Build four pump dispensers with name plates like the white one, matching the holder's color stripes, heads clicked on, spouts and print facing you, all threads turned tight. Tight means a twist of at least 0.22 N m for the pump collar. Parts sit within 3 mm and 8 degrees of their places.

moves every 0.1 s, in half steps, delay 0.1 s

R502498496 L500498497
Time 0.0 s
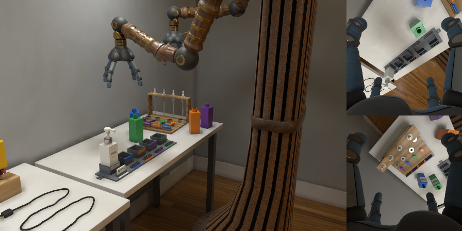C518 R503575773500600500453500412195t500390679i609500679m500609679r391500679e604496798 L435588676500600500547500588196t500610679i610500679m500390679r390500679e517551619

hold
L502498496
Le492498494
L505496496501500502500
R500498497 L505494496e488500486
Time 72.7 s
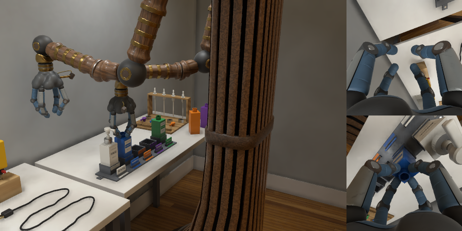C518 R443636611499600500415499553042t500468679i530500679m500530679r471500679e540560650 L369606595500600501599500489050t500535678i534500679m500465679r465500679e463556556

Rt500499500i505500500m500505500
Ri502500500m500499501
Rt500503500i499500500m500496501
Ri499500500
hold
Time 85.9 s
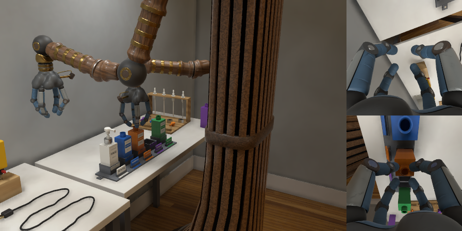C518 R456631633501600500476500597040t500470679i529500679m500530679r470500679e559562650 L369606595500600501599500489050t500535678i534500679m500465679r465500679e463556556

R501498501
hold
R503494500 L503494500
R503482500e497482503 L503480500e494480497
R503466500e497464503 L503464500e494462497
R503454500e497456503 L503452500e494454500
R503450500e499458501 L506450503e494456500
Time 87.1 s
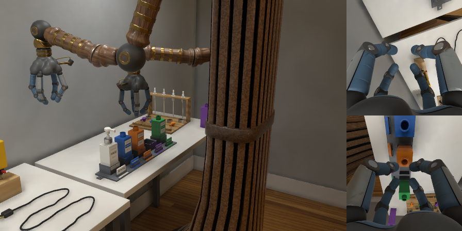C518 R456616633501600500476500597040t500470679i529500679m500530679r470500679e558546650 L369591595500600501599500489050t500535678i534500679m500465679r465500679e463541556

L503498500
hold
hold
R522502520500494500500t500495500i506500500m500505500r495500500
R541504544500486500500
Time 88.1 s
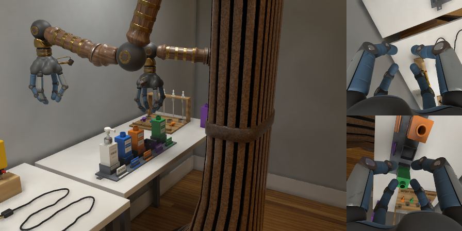C518 R477618657500600499444501583050t500465679i535500679m500535679r465500679e581544642 L369591595500600501599500489050t500535678i534500679m500465679r465500679e463541556

R582508596503444500500
R584508594501440499500
R584510594501436499500e549488511
R581510591503432500500
R580508590503430500500
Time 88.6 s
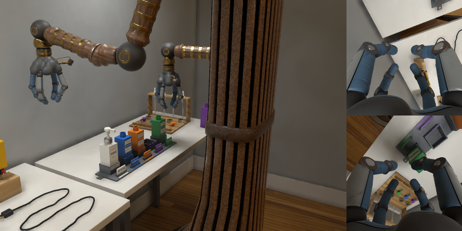C518 R500621683500600500407500537050t500465679i535500679m500535679r465500679e596541643 L369591595500600501599500489050t500535678i534500679m500465679r465500679e463541556

R582508590501428499500
R584508591501428499500
R582508593500430500500
R584508591500432500500
R584508591503438500500
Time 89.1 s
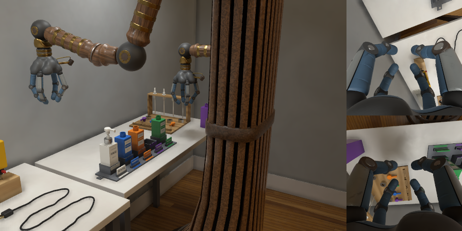C518 R523623708500600499405499470050t500465679i535500679m500535679r465500679e607537650 L369591595500600501599500489050t500535678i534500679m500465679r465500679e463541556

R582508593503444500500e536484541
R581510591503450500500e533484543
R582512590503456500500
R580514587503462500500
R574516581501468499500
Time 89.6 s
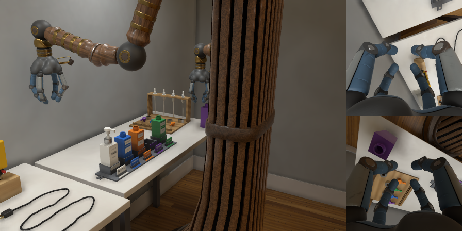C518 R545627734500600499428499431050t500465679i535500679m500535679r465500679e616533661 L369591596500600500599500489050t500535678i534500679m500465679r465500679e463541556

R560516564501476499500
R541516544503484500500
R519510520503492500500
R506500503
hold
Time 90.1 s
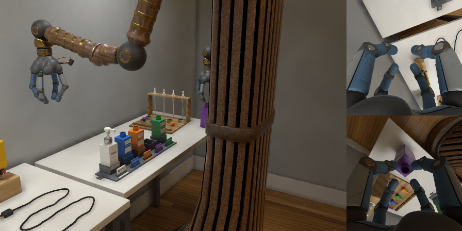C518 R555630745500600499438499421050t500465679i535500679m500535679r465500679e617531667 L369591596500600500599500489050t500535678i534500679m500465679r465500679e463541556

R502498496
hold
hold
R500500497
R499500496
R499498496
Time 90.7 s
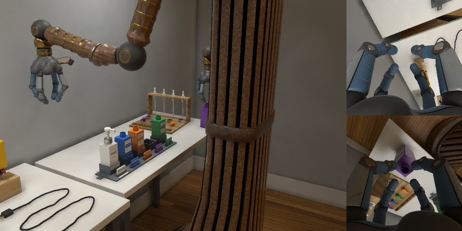C518 R555630745500600500438500421050t500465679i535500679m500535679r465500679e618531667 L369591596500600500599500489050t500535678i534500679m500465679r465500679e463541556

hold
hold
R502506496
R502516493
R500524494
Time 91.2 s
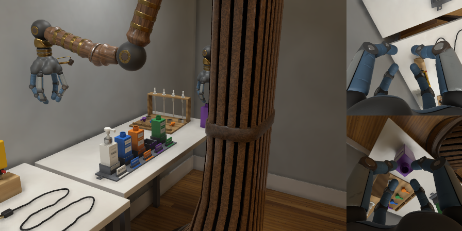C518 R554631745500600500438500422050t500465679i535500679m500535679r465500679e617531667 L369591596500600500599500489050t500535678i534500679m500465679r465500679e463541556

R500528497
R500526497
R500520497
R501510499
hold
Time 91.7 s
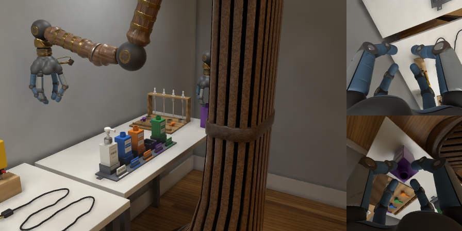C518 R554638744500600500438500421050t500465679i535500679m500535679r465500679e615532667 L369591596500600500599500489050t500535678i534500679m500465679r465500679e463541556

R503498497
hold
Rt500503500i497500500m500497500r503500500
Rt500505500i495500500m500495500r505500500
Rt500505500i495500500m500495500r505500500
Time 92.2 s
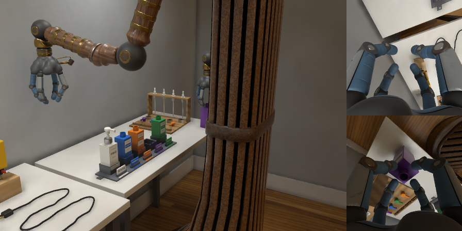C518 R554638744500600500438500422047t500467679i534500679m500533679r467500679e615532667 L369591596500600500599500489050t500535678i534500679m500465679r465500679e463541556

Rt500505500i495500500m500495500r505500500
Rt500505500i495500500m500495500r505500500
Rt500505500i498500500m500498500r502500500
Rt500505500i499500499m500500499r500500499
Rt500505500m500500499
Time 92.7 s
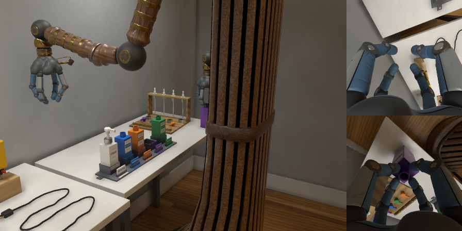C518 R554638744500600500438500421034t500475679i530500680m500529680r471500680e615532667 L369591596500600500599500489050t500535678i534500679m500465679r465500679e463541556

Rt500505499
Rt500505500
Rt500505500
Rt500505500
Rt500505500
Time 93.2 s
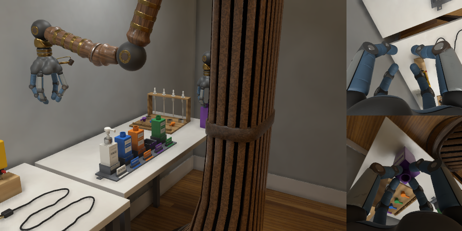C518 R554638744500600500438500422026t500483679i529500679m500529679r471500679e615532667 L369591596500600500599500489050t500535678i534500679m500465679r465500679e463541556

Rt500501500i499500500m500498500r501500500
Rt500505496i491500496m500489495r509500496
Rt500510493i483500492m500481491r517500492
R500496497t500514491i480500490m500478488r520500490
R496482490i487500493r513500493
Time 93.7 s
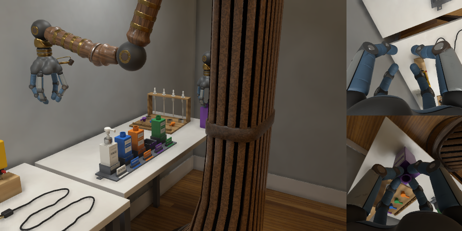C518 R554638744500600500438500422022t500486678i519500675m500527678r480500675e615532667 L369591596500600500599500489050t500535678i534500679m500465679r465500679e463541556

R488466478500498500500i490500494r511501494
R470462451
R453464424
R443470408500498500500
R439478401
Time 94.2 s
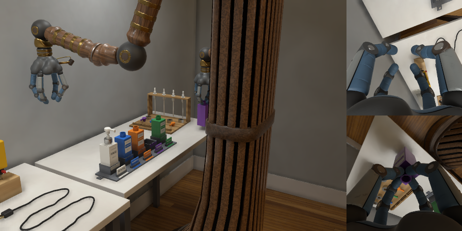C518 R546630732500600501439501421021t500486677i519499674m500527678r480500675e619530662 L369591596500600500599500489050t500535678i534500679m500465679r465500679e463541556

R436484401499496501500
R436486401
R438486399497496500500
R438486399
R436486401499496501500
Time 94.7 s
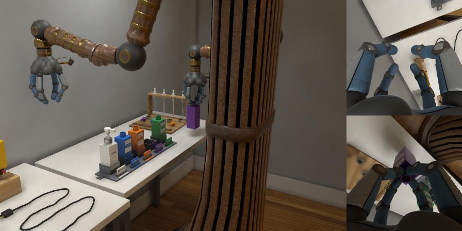C518 R528626704500600500442501419021t500486677i519499674m500527678r480500675e618531658 L369591596500600500599500489050t500535678i534500679m500465679r465500679e463541556

R436488401499496501500
R436488401499496501500t500512493i490501495m499479489
R438488399497496500500
R436488401497496500500
R435488402
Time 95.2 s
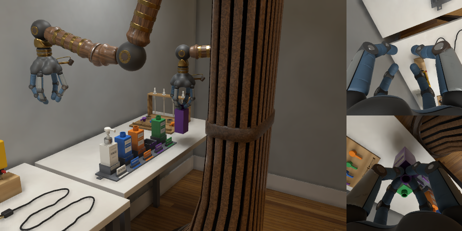C518 R510622676500600500444500417021t500486677i519500675m500527678r480500675e610536657 L369591595500600500599500489050t500535678i534500679m500465679r465500679e463541556

R432490405500496500500
R429492410
R420494424499498501500
R411498444499496501500
R406506476
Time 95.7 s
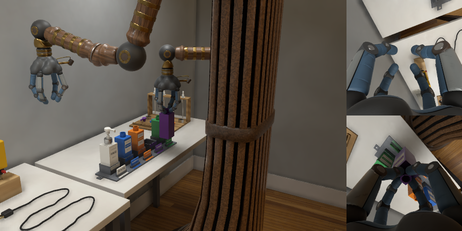C518 R489620653500600501447501415021t500486677i519500675m500527678r480500675e590543656 L369591595500600500599500489050t500535678i534500679m500465679r465500679e463541556

R409512506
R427512516
R451510516499498501500
R479504509
R497500503
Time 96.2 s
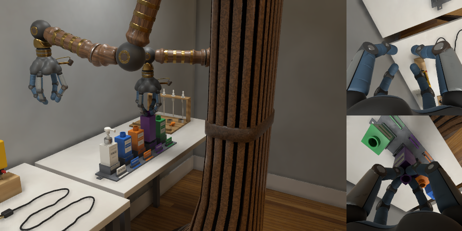C518 R469624654501600500448500414021t500486678i519500675m500527678r480500675e573546655 L368591595500600500599500489050t500535678i534500679m500465679r465500679e463541556

hold
hold
hold
hold
R501498501
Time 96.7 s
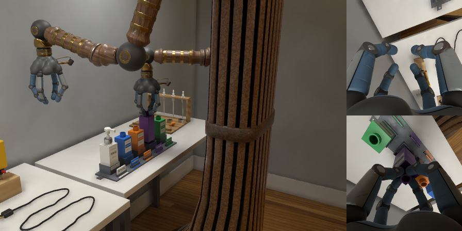C518 R469624654500600500448500414021t500486677i519500675m500527678r480500675e573546655 L369591595500600501599500489050t500535678i534500679m500465679r465500679e463541556

R503498503
hold
hold
hold
R503500500500522500500
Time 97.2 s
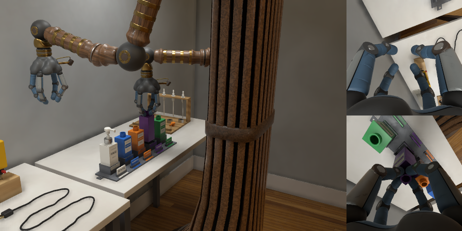C518 R469624654500600500448500414021t500486678i519500675m500527678r480500675e573546655 L369591595500600501599500489050t500535678i534500679m500465679r465500679e463541556

R503500500500546500500
R503498500500556500500
R503498500500560500500
R501498499500562500500
R503498500499562499500
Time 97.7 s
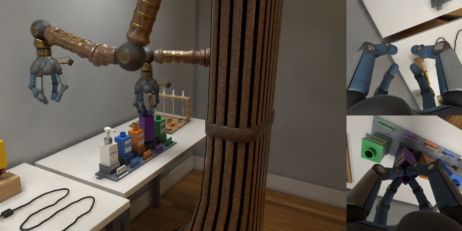C518 R469624654500600500412500452021t500486677i519500675m500527678r480500675e573546654 L369591595500600501599500489050t500535678i534500679m500465679r465500679e463541556

R503498500499562499500
R503500500501562499500
R503500500501562499500
R504498499499562499500
R504498499499562499500i490502494m499478488r512501493
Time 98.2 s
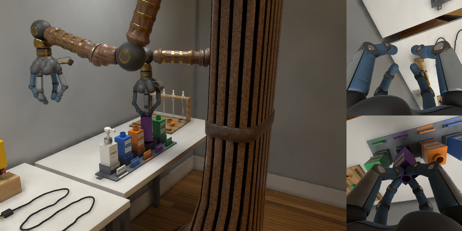C518 R469624654502600499401502511021t500486678i519500675m500527678r480500675e572546652 L369591595500600501599500489050t500535678i534500679m500465679r465500679e463541556

R503498500500562500500
R503500500500556500500
R504500502500546500500
R503498500500526500500
R503498500499508501500t500511494
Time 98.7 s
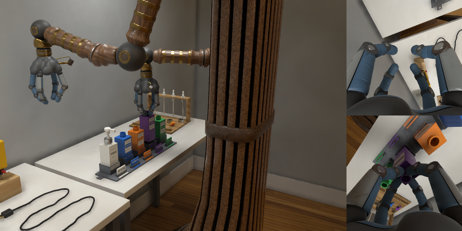C518 R469624654502600499416502554021t500486677i519500674m499527678r480499675e572546651 L369591595500600501599500489050t500535678i534500679m500465679r465500679e463541556

hold
R503498500500500500500
R503498500
R503500500
R503504500500496500500
